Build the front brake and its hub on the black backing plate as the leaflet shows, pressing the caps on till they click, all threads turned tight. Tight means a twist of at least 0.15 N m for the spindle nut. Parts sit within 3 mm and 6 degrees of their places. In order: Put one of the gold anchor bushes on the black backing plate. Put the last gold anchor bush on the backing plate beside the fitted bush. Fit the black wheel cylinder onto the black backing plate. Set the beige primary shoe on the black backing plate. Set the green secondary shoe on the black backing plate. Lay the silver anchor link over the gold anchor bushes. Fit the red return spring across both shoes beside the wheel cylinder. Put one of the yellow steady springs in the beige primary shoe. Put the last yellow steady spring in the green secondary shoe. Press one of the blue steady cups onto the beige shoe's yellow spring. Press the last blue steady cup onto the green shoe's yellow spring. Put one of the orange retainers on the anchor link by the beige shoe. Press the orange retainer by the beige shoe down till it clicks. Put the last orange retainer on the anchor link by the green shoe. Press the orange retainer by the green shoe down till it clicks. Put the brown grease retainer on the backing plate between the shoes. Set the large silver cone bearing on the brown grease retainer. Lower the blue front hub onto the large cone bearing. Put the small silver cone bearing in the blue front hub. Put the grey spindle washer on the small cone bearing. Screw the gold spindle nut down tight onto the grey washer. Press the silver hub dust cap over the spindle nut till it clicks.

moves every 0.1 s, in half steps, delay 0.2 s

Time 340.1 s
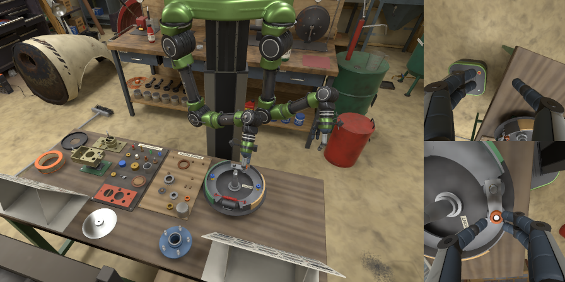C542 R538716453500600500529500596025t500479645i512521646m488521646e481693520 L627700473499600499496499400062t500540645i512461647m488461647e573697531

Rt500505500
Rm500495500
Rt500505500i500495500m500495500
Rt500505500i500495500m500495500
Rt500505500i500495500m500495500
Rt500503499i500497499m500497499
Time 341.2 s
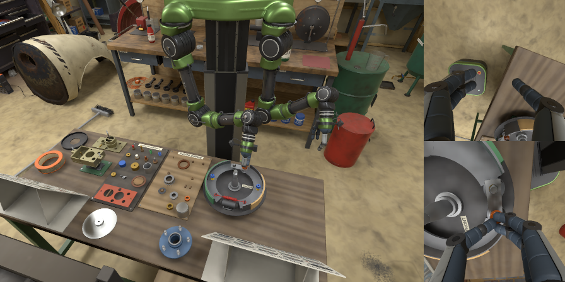C542 R538716453500600500529500596000t500495642i512506644m488506644e481693521 L627700473499600499496499400062t500540645i512461647m488461647e573697531

R496502503t500491505i500506503m500506503
R496510503
R497516501
R499518502
R499518502
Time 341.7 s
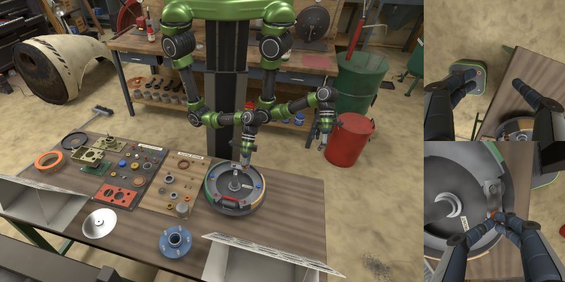C542 R538717453500600500529500596000t500491645i512508646m488508646e481693521 L627700473499600499496499400062t500540645i512461647m488461647e573697531

R497522501
R498524499
Ri500503502
R498512499i500503503m500503503
R498494499t500501500
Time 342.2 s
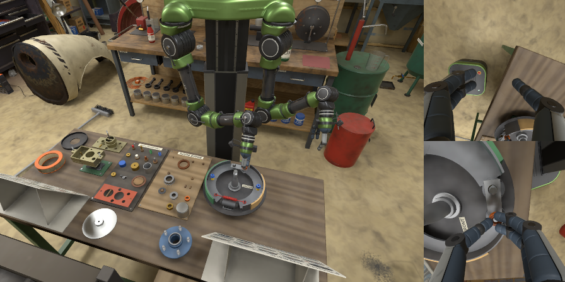C542 R538718453500600499529500596002t500489646i512508645m488508645e481693521 L627700474499600499496499400062t500540645i512461647m488461647e573696531

R498486499i500504503m500504503
R498486499
Ri500502501
Ri500499499m500499499
hold
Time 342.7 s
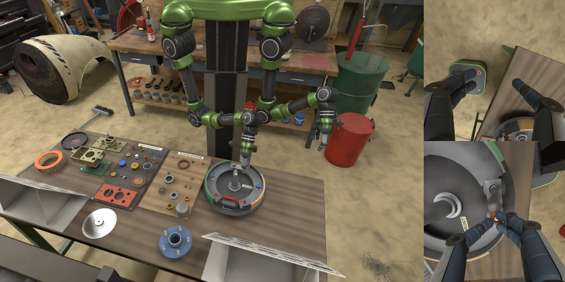C542 R538716453500600500529500596004t500490646i512511648m488511648e481693520 L627700473499600500496500400062t500540645i512461647m488461647e573697531

hold
R484480505500502500500t500496500i500503500m500503500
R462462506500506500500t500488500i500512500m500512500
R420458508498514499500t500485500i500515500m500515500
R380468506500522500500
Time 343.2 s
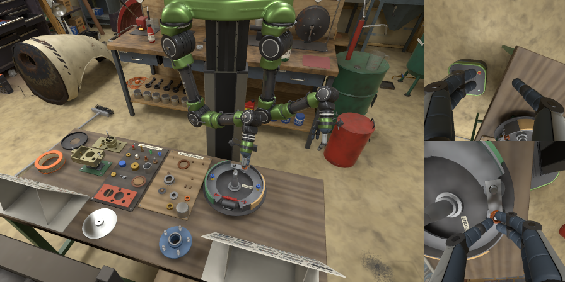C542 R537715453500600500530500596006t500488646i512511647m488511647e481693521 L627700473499600499496499400062t500540645i512461647m488461647e573697531

R352484497500526500500
R341492484500530500500
R342498466500530500500
R347500451499532502500
R354502434499532502500
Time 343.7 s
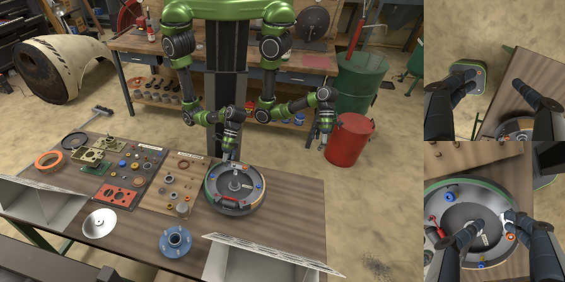C542 R514709453501600500543500590033t500474646i512525647m488525647e472695525 L627700473499600499496499400062t500540645i512461647m488461647e573697531

R361506420499530502500
R372514405499530502500
R383526398499528502500
R401542399499526502500
R419556407499520502500
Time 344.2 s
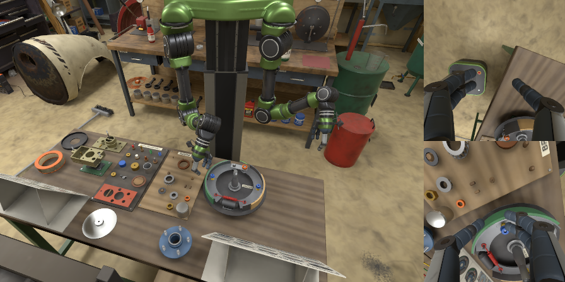C542 R482711436501600500564500577034t500474646i512525647m488525647e467695520 L627700473499600499496499400062t500540645i512461647m488461647e573697531

R447560431499514502500
R470556460
R489538482
hold
hold
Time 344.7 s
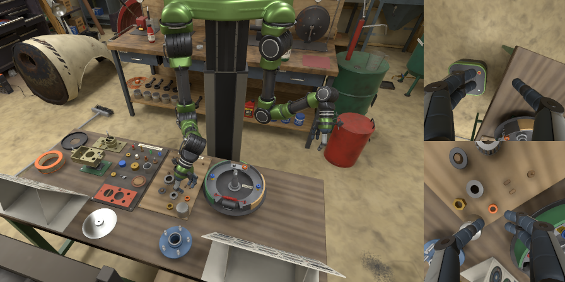C542 R469721421500600500572500569034t500474646i512525647m488525647e466693513 L627700473499600499496499400062t500540645i512461647m488461647e573697531

hold
R499500502
hold
R498512503500502500500
R498534503
R498556503
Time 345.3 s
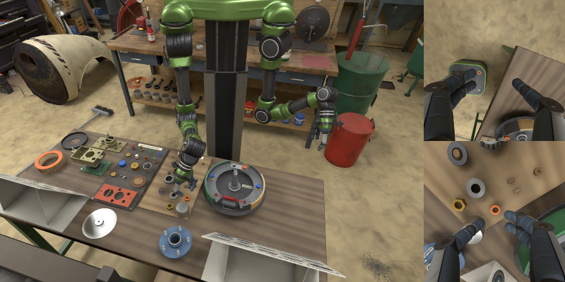C542 R469724420500600500572500569034t500474646i512525647m488525647e466693513 L627700473499600499496499400062t500540645i512461647m488461647e573697531

R499568502
R499564502
R499550502
R499532502
hold
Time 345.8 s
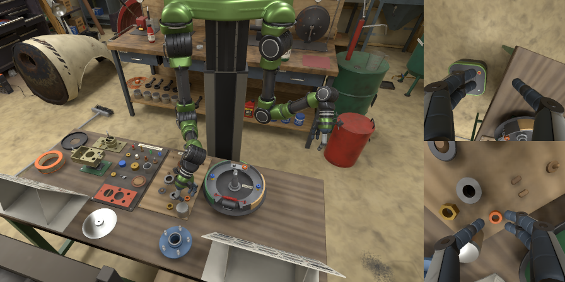C542 R468736421500600500573500568034t500474646i512525647m488525647e465694516 L627700473499600499496499400062t500540645i512461647m488461647e573697531

hold
hold
hold
Rt500505500i500495500m500495500
hold
Rt500505500i500495500m500495500
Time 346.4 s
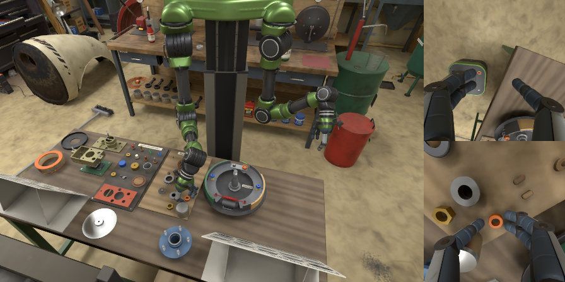C542 R468738421500600500573500568034t500474646i512525647m488525647e465694516 L627700473499600499496499400062t500540645i512461647m488461647e573697531

Rt500505500i500495500m500495500
Rt500506500i500495500m500495500
Rt500506500i500495500m500495500
Rt500503500i500495500m500495500
Rt500503499i500498499m500498499
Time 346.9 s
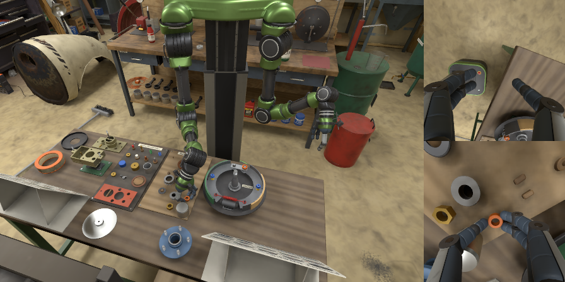C542 R468738420500600499573501568020t500481646i512518647m488518647e465694516 L627700473499600499496499400062t500540645i512461647m488461647e573697531

Rt500506497i500496498m500496498
Rt500510496i500494498m500494498
R498488503i500494498m500494498
R498462503
R506424506500498500500
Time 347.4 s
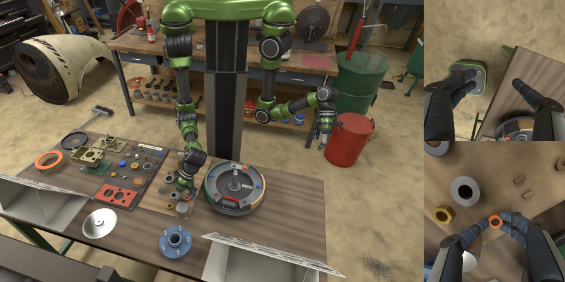C542 R468738421500600500573500568016t500483645i512517647m488516646e465694516 L627700473499600499496499400062t500540645i512461647m488461647e573697531

R516388512500496500500i500493498m500494498
R536368525500490500500
R560368540500484500500
R585390557500478500500
R609420571503472499500
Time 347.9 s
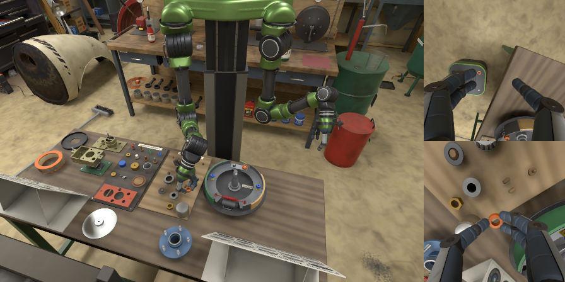C542 R473717424500600499570501572016t500483645i512517647m488516646e467693514 L627700473499600499496499400062t500540645i512461647m488461647e573697531

R625454579503468499500
R633482586503466499500
R636502588500464500500
R636512588500464500500
R633518586501464498500
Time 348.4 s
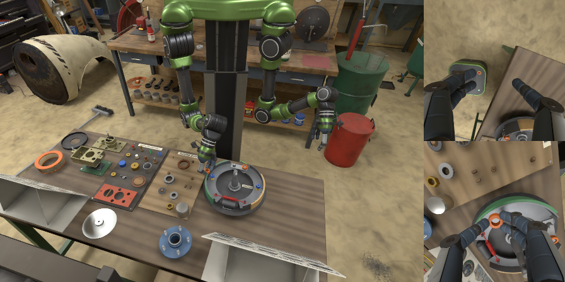C542 R498706439499600499552501585016t500483645i512517647m488516646e471694519 L627700473499600499496499400062t500540645i512461647m488461647e573697531

R624520581501466498500
R606522569501472498500
R580524554501480498500
R549520535501486498500
R524512518
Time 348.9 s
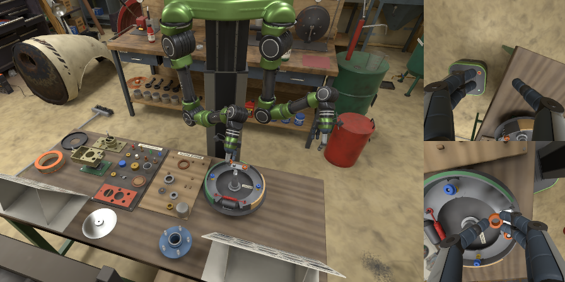C542 R521710454499600499533501594016t500483645i512517647m488516646e474695524 L627700473499600499496499400062t500540645i512461647m488461647e573697531

hold
R501500503501500498500
hold
hold
R496510503503500499500
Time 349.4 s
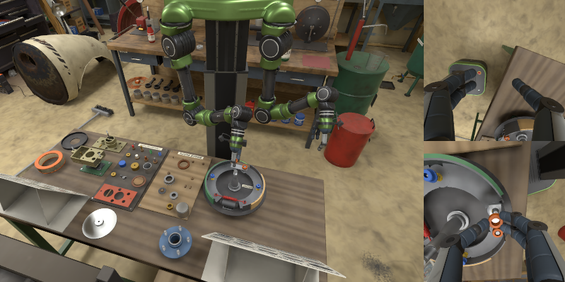C542 R526712457500600500529500596016t500483645i512517647m488516646e474695525 L627700473499600499496499400062t500540645i512461647m488461647e573697531

R495520504504500500500
R495530504
R496532503
R499532502
R499528502500500500500
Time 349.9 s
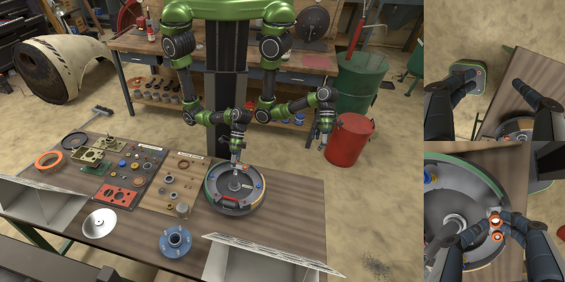C542 R526715457500600502529498596016t500483645i512517647m488516646e474695526 L627700473499600499496499400062t500540645i512461647m488461647e573697531

R499520502
hold
hold
hold
Rt500503499i500496499m500497499
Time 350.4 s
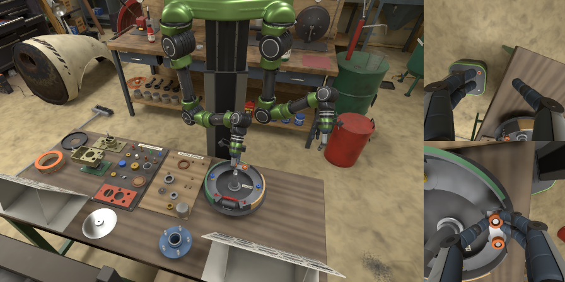C542 R526720457500600502529498596016t500483645i512517647m488516646e472695527 L627700473499600499496499400062t500540645i512461647m488461647e573696531

R497496501t500499500i500499500m500500501
R497484501497500501500t500498500i500502500m500502500
R496474500496500500500t500498500i500503500m500503500
R497474501t500498500i500503500
Rt500498500m500502500
Rt500498500
Rm500501500
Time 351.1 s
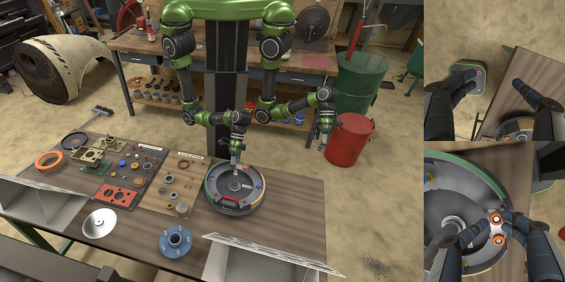C542 R526717457500600500529500596022t500481645i512520647m488519647e473695527 L627700473499600499496499400062t500540645i512461647m488461647e573697531

Rm500501500
hold
Rt500504501i500494500m500495500
hold
Rt500505500i500494500m500495500
Rt500506500i500494500m500494500
Rt500506500i500494500m500494500
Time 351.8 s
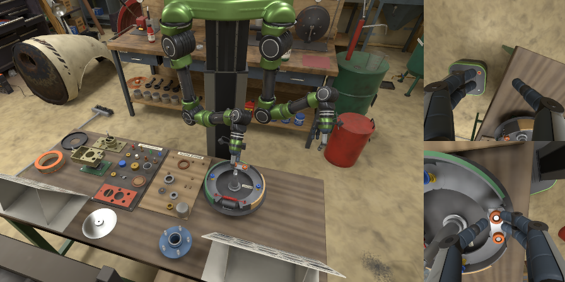C542 R526716457500600500529500596019t500481646i512517647m488517647e473695527 L627700473499600499496499400062t500540645i512461647m488461647e573697531

Rt500501499i500498499m500499499
Rt500509496i500492497m500493497
Rt500501500i500499500m500499500
R496502503t500508497i500493498m500493498
R497510501t500515493i500488495m500488495
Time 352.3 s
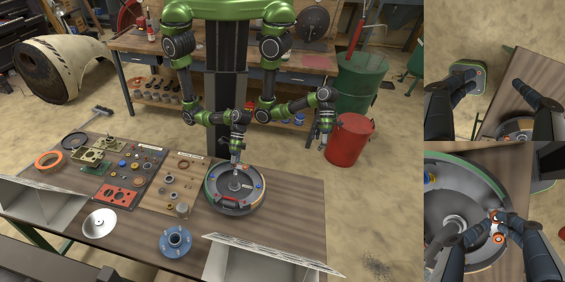C542 R526716457500600500529500596001t500490644i512508646m488510645e473695527 L627700473499600499496499400062t500540645i512461647m488461647e573697531

R497516501t500519489i500484492m500485493
R499518502t500494503i500505502m500504502
R498516503m500506503
R498520503i500507503
R498522503m500506503
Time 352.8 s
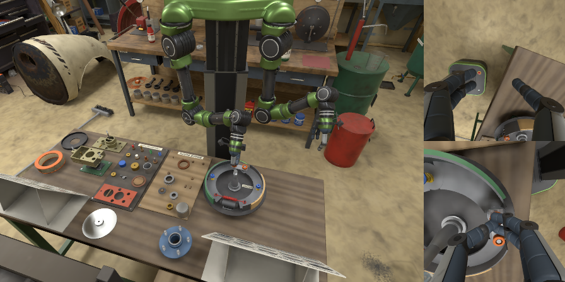C542 R525718456500600500529500596000t500496642i512503644m488504644e472695527 L627700473499600499496499400062t500540645i512461647m488461647e573696531

Rm500507503
R498510503t500493504i500507503m500508504
R498492503t500492505i500508504m500509505
R498484503t500491505m500510505
Rt500490504m500510504
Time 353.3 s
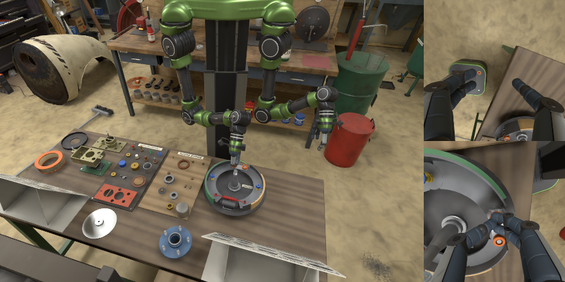C542 R525718456500600500529500596000t500495642i512504644m488505644e472695527 L627700473499600499496499400062t500540645i512461647m488461647e573697531

R498490503t500497501i500501500
R498494503t500501499m500499499
Rt500503498i500499499m500496498
hold
R497494501t500497500i500504500m500501499
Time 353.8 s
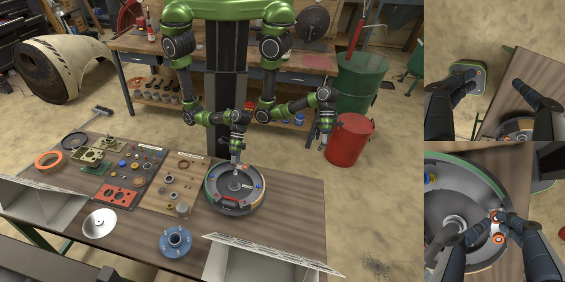C542 R525716457500600500529500596007t500487646i512510647m488513648e473695527 L627700473499600499496499400062t500540645i512461647m488461647e573697531

R489474503t500488500i500513500m500511500
R472454509500502500500t500480500i500520500m500520500
R431454521500504500500t500475500i500525500m500525500
R389472534500508500500t500476500i500524500m500524500
R357498542500510500500
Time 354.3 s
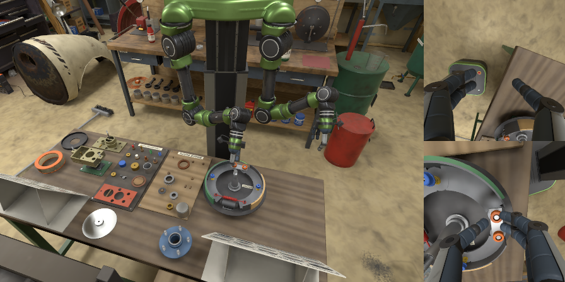C542 R524713457500600500529500596025t500478646i512520647m488520647e473695526 L627700473499600499496499400062t500540645i512461647m488461647e573697531

R347514545500512500500
R346526546502512501500
R348532546502510501500
R348538546502510501500
R351542545500510500500
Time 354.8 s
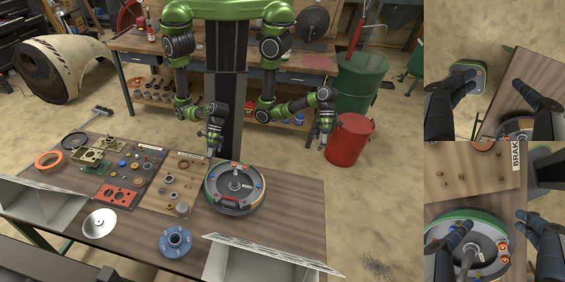C542 R494712465501600501536499593072t500454646i512544647m488544647e455696546 L627700473499600499496499400062t500540645i512461647m488461647e573697531

R362548542500510500500
R378552537499510502500
R409552527
R442548518499504502500
R470532508
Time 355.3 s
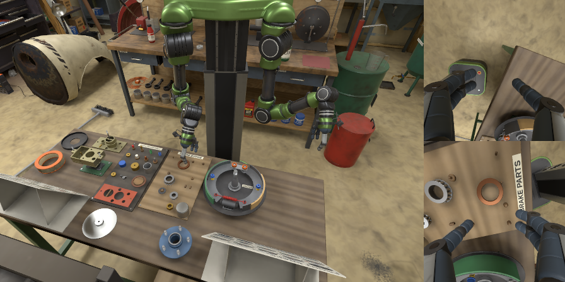C542 R465722474501600502543498590073t500454646i512544647m488544647e455690570 L627700473499600499496499400062t500540645i512461647m488461647e573697531

hold
hold
hold
hold
R499520502500502500500
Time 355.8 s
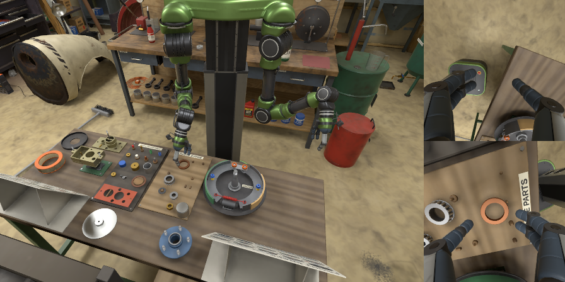C542 R460727475501600501544498590073t500454646i512544647m488544647e457689574 L627700473499600499496499400062t500540645i512461647m488461647e573697531

R499538502
R499554502
R499554502
R499544502
R499532502
R499518502
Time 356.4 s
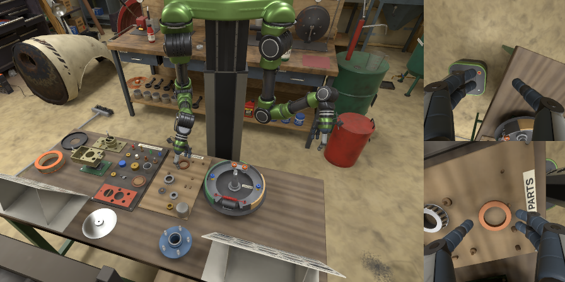C542 R460735475501600502545498589073t500454646i512544647m488544647e456688575 L627700473499600499496499400062t500540645i512461647m488461647e573697531

hold
R499508502502500501500
hold
Rm500501500
hold
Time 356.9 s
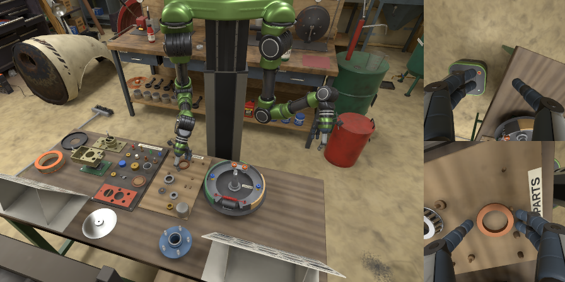C542 R460738475501600501545499589072t500454645i512544647m488544647e456688575 L627700473499600499496499400062t500540645i512461647m488461647e573696531

Rt500505500i500495500m500495500
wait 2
Rt500505500i500495500m500495500
R501506503t500505500i500495500m500495500
Rt500501500i500495500m500495500
Ri500495500m500495500
R499506502i500495500m500495500
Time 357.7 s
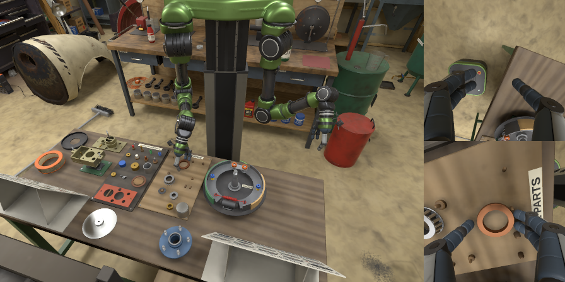C542 R460738475500600501545499589066t500456645i512539646m488540646e456688575 L627700473499600499496499400062t500540645i512461647m488461647e573697531

Ri500495500m500495500
Ri500495500m500495500
Ri500495500m500495500
Ri500495500m500495500
Ri500495500m500495500
Ri500495500m500495500
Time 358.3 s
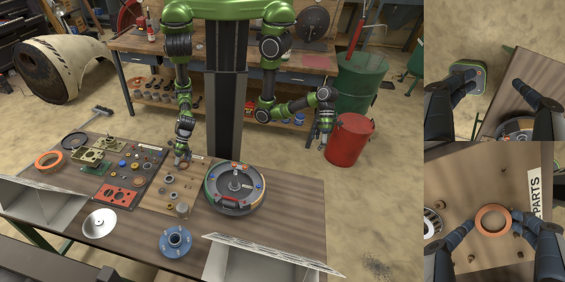C542 R460738475500600501545499589063t500456645i512536646m488536646e456688575 L627700473499600499496499400062t500540645i512461647m488461647e573697531

Ri500495500
Ri500495500m500495500
Rt500503500i500499500m500499500
Rt500507500i500497499m500496499
Rt500511500i500494499m500494499
Rt500512499i500492499m500492499
Ri500492499
Rm500492499
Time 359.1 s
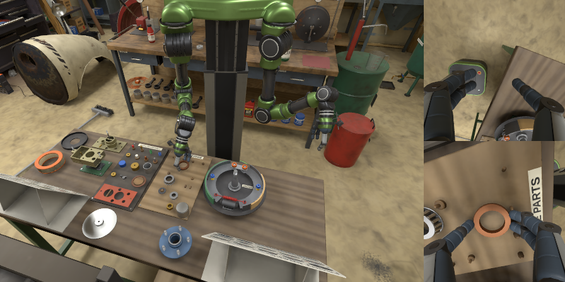C542 R460738475500600501545499589058t500458645i512533646m488533646e456688575 L627700473499600499496499400062t500540645i512461647m488461647e573697531

R499504502i500492499
R499502502m500492499
R499500502
R499496502
R499490502
R501478503
R513460493
R533442477
R560426458
